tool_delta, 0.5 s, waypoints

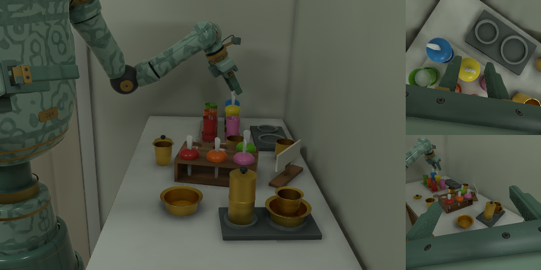R -234 157 660, 75 7 66, 64 -35 -69, 110. L 115 343 1355, 48 86 18, 34 1 -94, 38. Base. Camera 1326, 1 35 94, 100 -2 0

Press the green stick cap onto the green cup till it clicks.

R500500500 L494589454497501504500 B500500500
